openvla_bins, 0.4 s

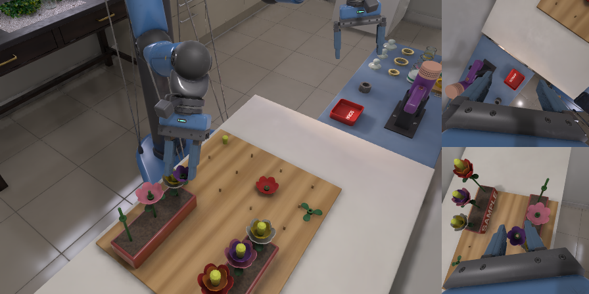R -83 50 687, -12 98 19, -98 -15 16, 39. L 373 -260 907, 17 85 50, -96 2 29, 94. Base. Camera 711, 0 -71 -71

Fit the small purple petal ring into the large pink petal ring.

79 141 110 127 129 128 98 128 128 128 128 128 128 255 128 128 128
